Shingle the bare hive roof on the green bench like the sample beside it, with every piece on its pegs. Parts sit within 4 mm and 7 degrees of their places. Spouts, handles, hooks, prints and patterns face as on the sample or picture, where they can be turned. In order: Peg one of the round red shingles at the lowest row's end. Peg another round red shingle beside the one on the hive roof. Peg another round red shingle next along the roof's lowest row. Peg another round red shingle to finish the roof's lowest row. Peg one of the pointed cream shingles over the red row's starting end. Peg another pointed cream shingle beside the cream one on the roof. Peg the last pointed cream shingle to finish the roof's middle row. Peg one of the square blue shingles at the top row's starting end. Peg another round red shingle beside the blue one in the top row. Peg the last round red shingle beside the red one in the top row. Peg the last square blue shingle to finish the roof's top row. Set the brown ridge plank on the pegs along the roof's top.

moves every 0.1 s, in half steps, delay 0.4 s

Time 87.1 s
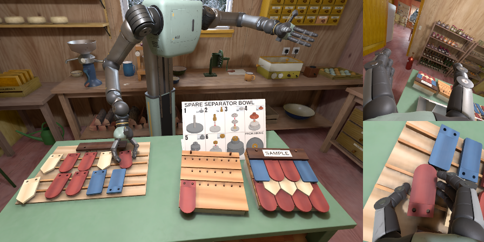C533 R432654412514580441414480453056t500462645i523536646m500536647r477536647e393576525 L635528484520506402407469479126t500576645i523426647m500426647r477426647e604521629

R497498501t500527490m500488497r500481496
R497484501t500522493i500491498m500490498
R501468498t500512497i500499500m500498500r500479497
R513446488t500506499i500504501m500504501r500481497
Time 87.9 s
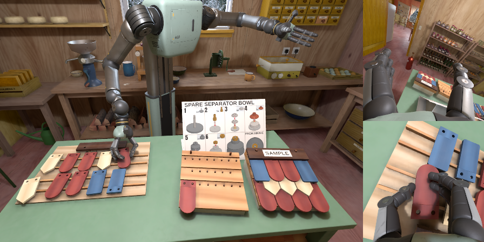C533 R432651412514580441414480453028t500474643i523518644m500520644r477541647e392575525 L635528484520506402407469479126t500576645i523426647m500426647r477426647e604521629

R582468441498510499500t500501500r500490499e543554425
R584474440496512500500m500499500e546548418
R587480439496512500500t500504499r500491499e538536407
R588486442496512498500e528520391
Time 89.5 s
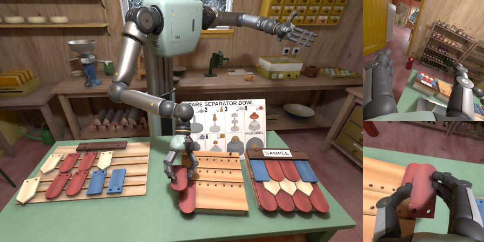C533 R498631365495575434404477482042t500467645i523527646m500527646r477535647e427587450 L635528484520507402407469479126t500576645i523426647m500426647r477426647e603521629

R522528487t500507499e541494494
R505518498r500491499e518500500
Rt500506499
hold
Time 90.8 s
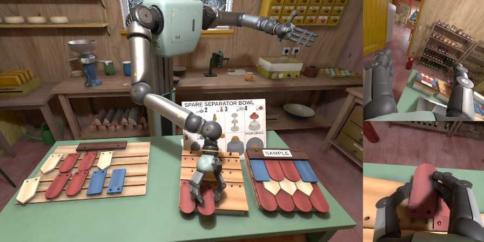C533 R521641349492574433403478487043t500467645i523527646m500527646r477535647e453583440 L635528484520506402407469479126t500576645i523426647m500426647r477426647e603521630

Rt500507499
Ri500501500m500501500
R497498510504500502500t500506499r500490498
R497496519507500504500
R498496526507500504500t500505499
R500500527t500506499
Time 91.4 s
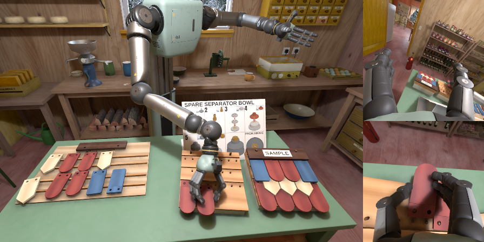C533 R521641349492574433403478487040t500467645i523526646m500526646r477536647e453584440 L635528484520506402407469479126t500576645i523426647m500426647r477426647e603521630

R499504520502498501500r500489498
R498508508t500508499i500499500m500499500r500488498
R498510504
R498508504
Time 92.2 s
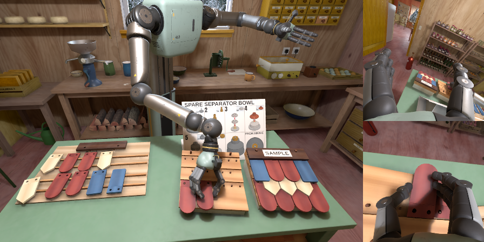C533 R521643355490577436404476485040t500467645i523526646m500526646r477535647e453585442 L635528484520506402407469479126t500576645i523426647m500426647r477426647e603521630

Rt500504499i500501500m500501500r500491499
Ri500501500r500492499
Rt500503499m500501500
Rt500505499r500492499
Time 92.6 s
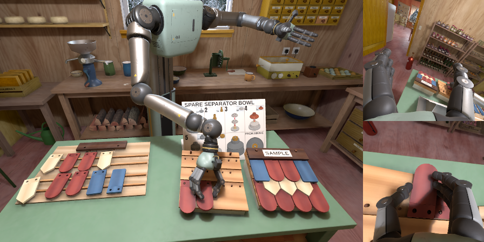C533 R521643355490577436404476485041t500467645i523527646m500527646r477536647e453585442 L635528484520506402407469479126t500576645i523426647m500426647r477426647e603521630

Rt500504499
Rt500502500r500498500
R497496501t500499500r500501500
Ri500501500m500501500
Rt500499500i500502500r500501500
Rt500499500m500502500r500501500
R497496501t500497500i500504500m500504500r500503500
R497484501t500493500i500509500m500509500r500506500
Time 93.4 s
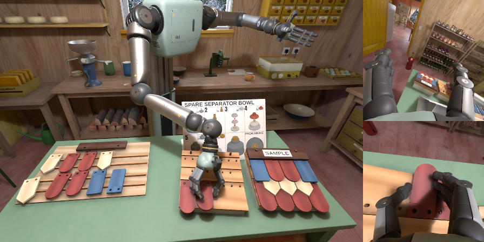C533 R521643355490577436404476485043t500466645i523528646m500527646r477536647e453585442 L635528484520506402407469479126t500576645i523426647m500426647r477426647e603521630

R492470503t500495500i500509500m500509500r500505499
R470460511r500502499
R441456524r500499499
R415464531r500498500
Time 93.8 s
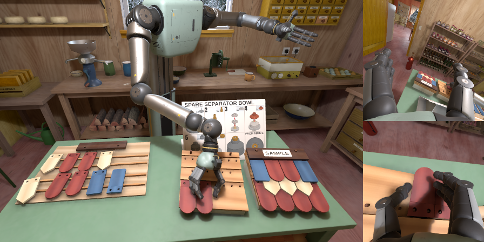C533 R521642355490577436404476485047t500465645i523530646m500529646r477538647e452585442 L635528484520506402407469479126t500576645i523426647m500426647r477426647e603521630

R404476534501498498500r500497500
R400484537
R400488537502498501500
R400494537502498501500e417506561
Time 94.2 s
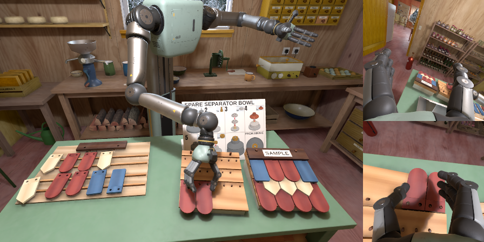C533 R517636357490577436404476485059t500460645i523538646m500537646r477542647e444586443 L635528484520506402407469479126t500576645i523426647m500426647r477426647e603521630

R400496539501496498500e423506573
R398498538501496498500e434508585
R400500537500496500500e452510595
R400500539500496500500e464512605
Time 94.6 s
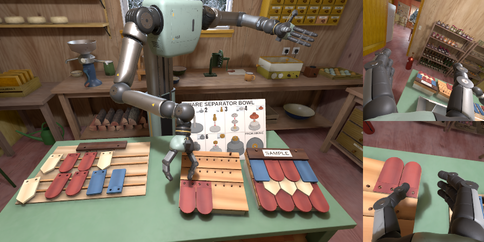C533 R497631365492577437404477484060t500460645i523538646m500538646r477539646e424588454 L635528484520506402407469479126t500576645i523426647m500426647r477426647e603521629

R400500539501496498500e481514612
R400502537500496500500
R399504536500496500500
R399504536502496501500
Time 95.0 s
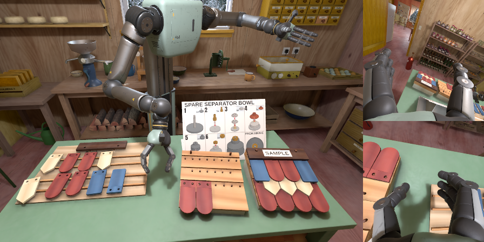C533 R476630373495578437405478480060t500460645i523538646m500538646r477539646e410590473 L635528484520506402407469479126t500576645i523426647m500426647r477426647e603521629

R399506536502496501500e528506577
R400508539502496501500e506494559
R400510539501496498500e488486546
R400512539501496498500e474478538
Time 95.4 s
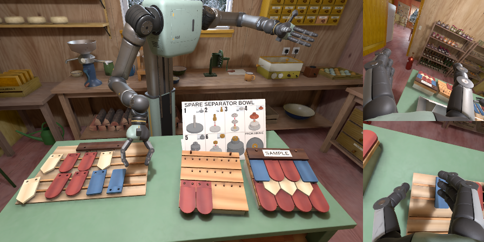C533 R452631383498578438405478476060t500460645i523538646m500538646r477539646e409594498 L635528484520506402407469479126t500576645i523426647m500426647r477426647e603521629

R400514537503496499500
R400516539503496499500
R402518538501496498500
R402522538500496500500
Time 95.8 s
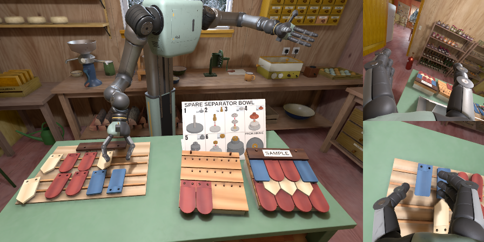C533 R430633391500579438406479472060t500460645i523538646m500538646r477539646e412593513 L635528484520506402407469479126t500576645i523426647m500426647r477426647e603521629

R405524537500496500500
R413530534
R424534531
R449532521
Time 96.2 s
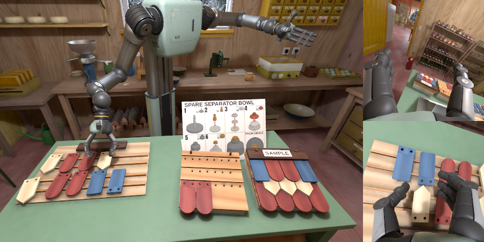C533 R409636399503579439407480469060t500460645i523538646m500538646r477539646e404587520 L635528484520506402407469479126t500576645i523426647m500426647r477426647e603521629

R472526511
R489516504
hold
hold
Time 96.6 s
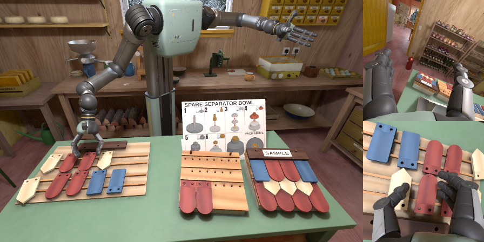C533 R390643407504579439408480467060t500460645i523538646m500538646r477539646e400582525 L635528484520506402407469479126t500576645i523426647m500426647r477426647e604521629

hold
hold
hold
hold
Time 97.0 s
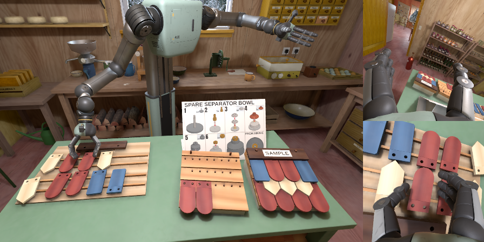C533 R387647408504579439408480467060t500460645i523538646m500538646r477539646e400582526 L635528484520506402407469479126t500576645i523426647m500426647r477426647e604521629

R498506499
R499516497501500498500
R499526497
R499530497t500502500i500498500m500498500r500498500
R500528500t500505500i500495500m500495500r500495500
R499520502
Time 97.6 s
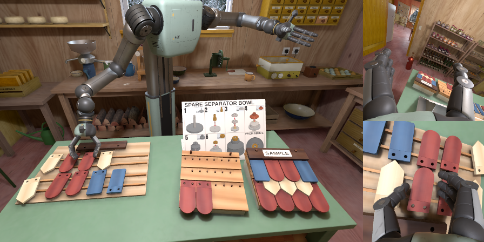C533 R387648408504580439408480467060t500460645i523538646m500538646r477539646e401582526 L635528484520506402407469479126t500576645i523426647m500426647r477426647e604521629

R499510502t500505500i500495500m500495500r500495500
Rt500505500i500495500m500495500r500495500
Rt500506499i500498500m500498500r500497500
Rt500519495i500492498m500492498r500490498
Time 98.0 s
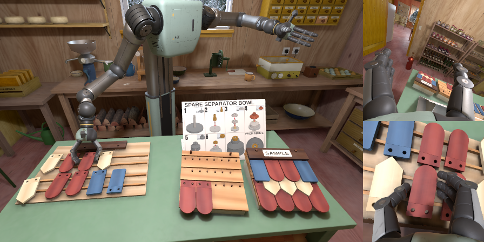C533 R387653407505580440408481467057t500461645i523537646m500536646r477537647e402584524 L635528484520506402407469479126t500576645i523426647m500426647r477426647e604521629

Rt500530490i500486497m500487497r500483497
R497496501t500528490m500487497r500481496
R497484501t500522493i500491498m500491498
R504468497t500513496i500498500m500498500r500478496
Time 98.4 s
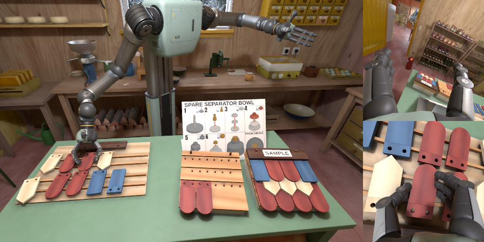C533 R387654408505580440408480467047t500466645i523531646m500531646r477535647e402584524 L635528484520506402407469479126t500576645i523426647m500426647r477426647e604521629

R522452487t500506499i500504502m500504502r500481498
R543442473499500497500t500503500i500506502m500507502r500483498
R566446459498500495500t500501500i500506501m500509502r500484498e498506477
R580458449498502495500t500501500i500505501r500486498e506516467
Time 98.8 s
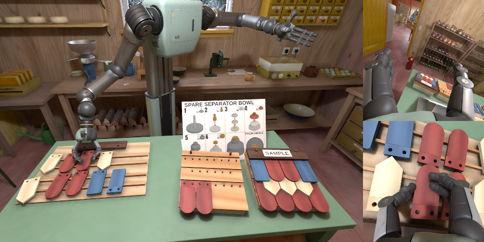C533 R387652408504580440408480467026t500475643i523518643m500519644r477542647e402584524 L635528484520506402407469479126t500576645i523426647m500426647r477426647e604521629

R587470443497502496500t500501500i500504501m500502501r500488499e515526458
R590478442497502496500t500501500i500503501r500490499
R592482443498502495500i500502500
R592484443500502496500i500502500m500501500
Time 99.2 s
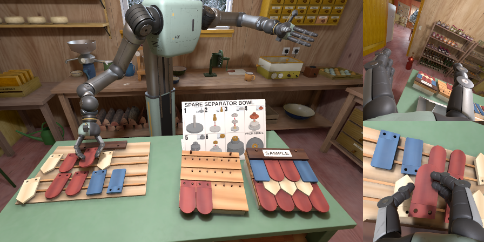C533 R398641401506579439407482468037t500471645i523524645m500526646r477539647e401584522 L635528484520506402407469479126t500576645i523426647m500426647r477426647e604521629

R591486445500504496500i500501500
R591488450t500504499m500500499r500491499
R594490451501502498500t500506499i500499500m500498500r500489498e533518443
R596492452501504498500t500507499i500498500r500488498e530514441
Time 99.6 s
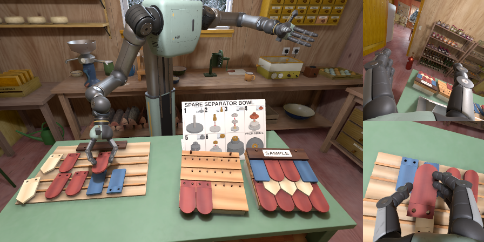C533 R416637390507578438406484470041t500468645i523527646m500527646r477537647e406590512 L635528484520506402407469479126t500576645i523426647m500426647r477426647e604521629

R597492455t500509498m500498500e529512443
R598494458500502500500t500508499r500490499e524508440
R603494460500504500500t500507499r500491499e518502433
R600496466t500505499i500501500m500501500e514496429
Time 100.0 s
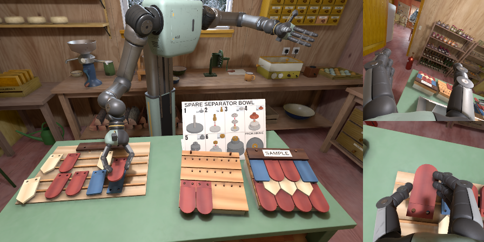C533 R439634377507578438405487472042t500467645i523527646m500527646r477536647e413596499 L635528484520506402407469479126t500576645i523426647m500426647r477426647e603521629

R604498468500502500500t500504499i500502500r500492499e514490420
R603498469501504503500t500503499m500502500e520486416
R604498472e528482413
R607500476499502502500t500505499r500490498
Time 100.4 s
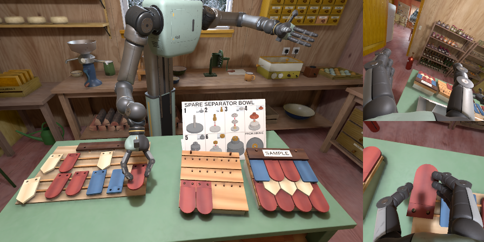C533 R458633368506579439404487474040t500468645i523526646m500526646r477536647e419597485 L635528484520506402407469479126t500576645i523426647m500426647r477426647e603521629

R607502478498502504500t500508499i500498500m500498500r500489498
R607504480498502504500t500511498i500497500m500497500r500488498
R607504480497502505500
R607506483495502504500t500509499r500490499
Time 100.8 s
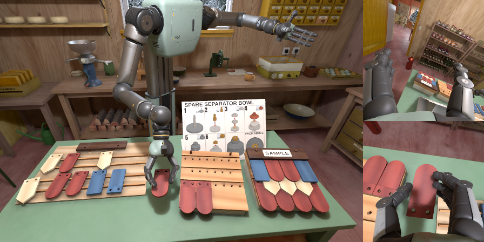C533 R481633361503579439404485477042t500467645i523528646m500527646r477536647e423594468 L635528484520506402407469479126t500576645i523426647m500426647r477426647e603521629

R607508480495502504500t500506499i500501500m500501500r500491499
R605512479496502503500t500505499i500502500m500502500
R599514478496500503500t500503499r500491498
R589518480i500502500m500502500r500492499e600466475
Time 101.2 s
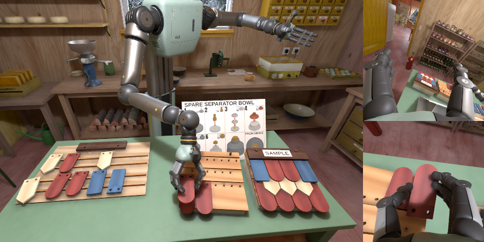C533 R504634356498578438404482480039t500468645i523525646m500525646r477536647e436589451 L635528484520507402407469479126t500576645i523426647m500426647r477426647e603521629

R559518485497500501500i500502500e575472484
R531516491t500505499i500501500r500491499
R511510496t500509499i500498500m500498500r500489499
Rt500511498i500497500m500497500r500488498
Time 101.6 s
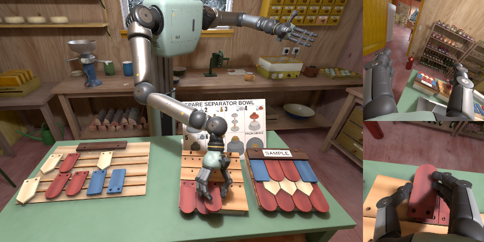C533 R527637350494576435404478482041t500468645i523526646m500526646r477536647e457583441 L635528484520507402407469479126t500576645i523426647m500426647r477426647e603521629

R497500501
R497500501t500508499m500499500r500490499
Rt500505499i500501500m500501500r500491499
Rt500504499i500502500m500502500
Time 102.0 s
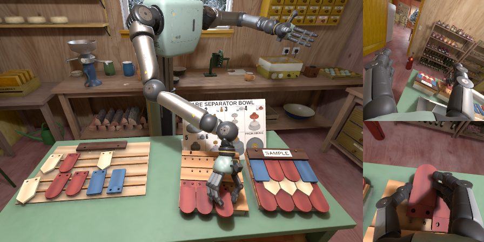C533 R536641348494575435404477483041t500468645i523527646m500527646r477536647e468579439 L635528484520506402407469479126t500576645i523426647m500426647r477426647e603520630

Rt500503499i500503500m500503500r500492498
hold
Rr500493499
Rt500506499i500499500m500499500r500490499
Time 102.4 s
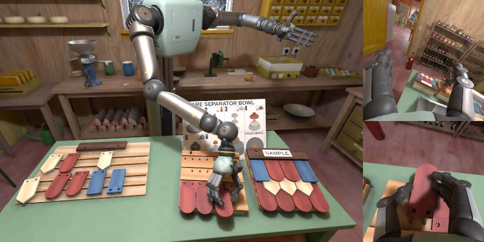C533 R536641348494575435404477482039t500468645i523526646m500525646r477536647e468579439 L635528484520506402407469479126t500576645i523426647m500426647r477426647e603520630

Rt500510498i500497499m500497499r500489498
Rt500513497i500496499m500496499r500487498
Rt500512498
Rt500509498i500499500m500499500r500489498
R497496510504500500500t500507499i500501501m500501501r500490499
R497496519507500499500t500505500i500502501m500502501r500491499
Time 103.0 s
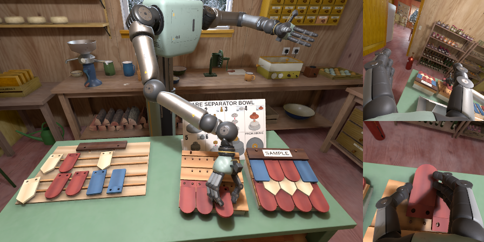C533 R536641348494575435404477482042t500467645i523528646m500527646r477535647e468579439 L635528484520506402407469479126t500576645i523426647m500426647r477426647e603520630

R498496526505500498500t500503500i500502501m500502501
R499498529505500498500i500502500m500502500r500492499
R498502521503500499500t500503499i500502500m500502500
R499506511i500502500m500502500
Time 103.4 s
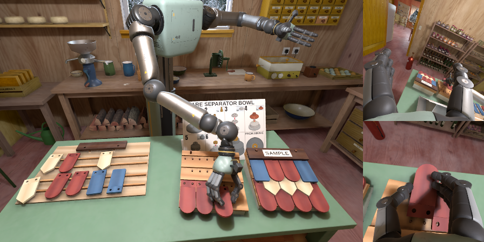C533 R536641349494576436404477482038t500469645i523525646m500525646r477536647e468580439 L635528484520506402407469479126t500576645i523426647m500426647r477426647e603520630

R498510504t500503499r500493499
R497510501t500505499i500499500m500500501r500491499
Rt500508499i500498500m500498500r500489499
R496500503t500511498i500497499m500496499r500488498
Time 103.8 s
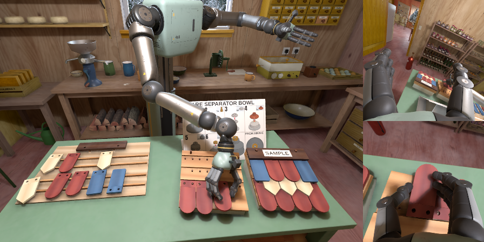C533 R536641353495579438404479481041t500468645i523527646m500527646r477536647e466582441 L635528484520506402407469479126t500576645i523426647m500426647r477426647e603520630

Rt500510498m500497499r500489498
Rt500507499i500499500m500499500r500491499
Rt500505499i500501500m500501500
Rt500504500i500502501m500502501r500492499
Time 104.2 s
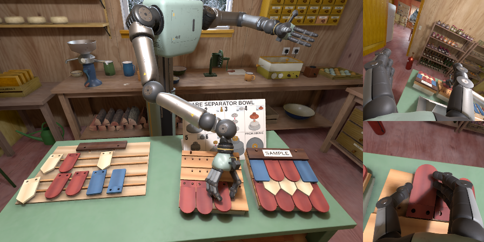C533 R536643354495578438404479481042t500467645i523527646m500528647r477535647e466582441 L635528484520506402407469479126t500576645i523426647m500426647r477426647e603520630

hold
Rt500503499i500502500m500502500
Rt500502499i500501500r500495499
Rt500501500i500499500m500500499r500498500
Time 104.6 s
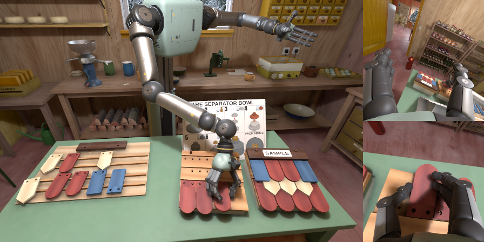C533 R536643354495578438404479481040t500468645i523526646m500525646r477536647e466582442 L635528484520506402407469479126t500576645i523426647m500426647r477426647e603520630

Rt500501500i500499500m500499500r500501500
R498496499t500499500i500501500m500500501
Rm500501501r500501500
Rt500499500i500502500m500502500r500501500
R497496501t500497500i500503500m500503500r500503500
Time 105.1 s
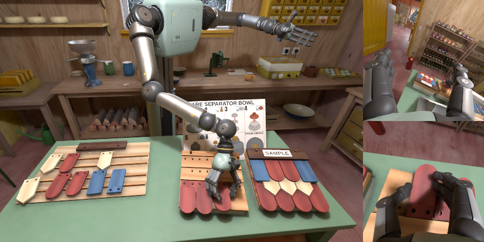C533 R536643354495578438404479481043t500466645i523528646m500527646r477536647e466582442 L635528484520506402407469479126t500576645i523426647m500426647r477426647e603520630

R496482503t500494500i500509500m500509500r500506500
R489468504i500509500m500510500
R459460506r500503499
R423462510i500504500r500500499
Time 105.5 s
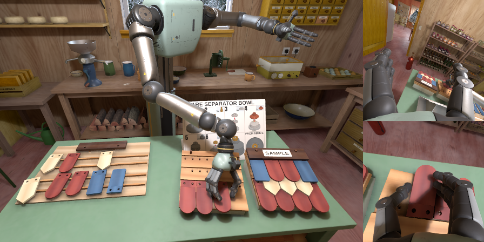C533 R537643354495578438404479481045t500465646i523529646m500528647r477538647e466582441 L635528484520506402407469479126t500576645i523426647m500426647r477426647e603520630

R399470514r500498499
R388480513500498500500r500497500
R387488510r500497500
R389492506500498500500e416516538
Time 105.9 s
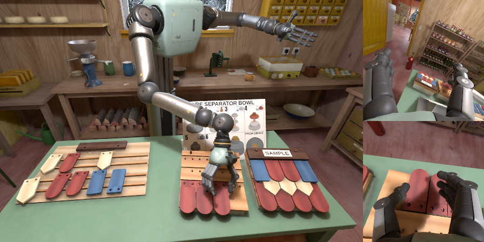C533 R531636355495578438404479481059t500460646i523537646m500537647r477543647e461583441 L636528484520506402407469479126t500576645i523426647m500426647r477426647e603520630

R387496506500498500500e423514546
R385498506500498500500e432516555
R385498509500498500500e443516563
R387498510500498500500e453516566
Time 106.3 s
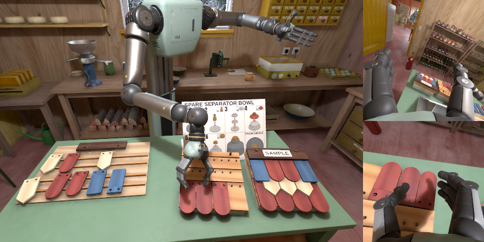C533 R508632358496578438404479480060t500460645i523538646m500538647r477540647e440588448 L635528484520506402407469479126t500576645i523426647m500426647r477426647e603520630

R386500512500498500500e462514570
R386502516500498500500e472514573
R387502519500496500500e481512573
R390502523
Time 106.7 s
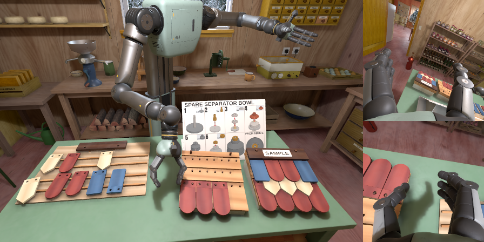C533 R483631360497578438405479478060t500460645i523538646m500538647r477539647e424592460 L635528484520506402407469479126t500576645i523426647m500426647r477426647e603521629

R390502527500498500500
R391504530e495508558
R392506532500498500500e490502551
R392506537e488498546
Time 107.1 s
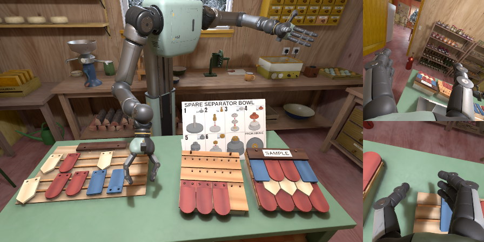C533 R459632363500579438405480475060t500460645i523538646m500538647r477539647e418595477 L635528484520506402407469479126t500576645i523426647m500426647r477426647e603521629

R393506542500498500500e483494543
R396506546500496500500e475488541
R400506548
R400508550502498501500
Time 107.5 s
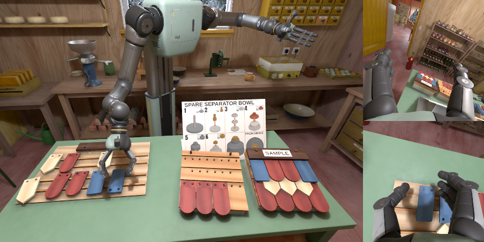C533 R436633370501579438406480473060t500460645i523538646m500538647r477539647e417597491 L635528484520506402407469479126t500576645i523426647m500426647r477426647e603521629

R401510553
R400510555500498500500
R404512557
R403514558500498500500
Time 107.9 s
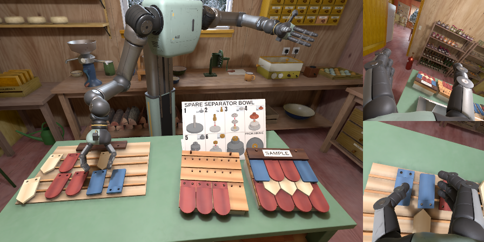C533 R414634380502579438406480471060t500460645i523538646m500538647r477539647e412595501 L635528484520506402407469479126t500576645i523426647m500426647r477426647e603521629

R403518558
R403520554500498500500
R408524548
R417528541
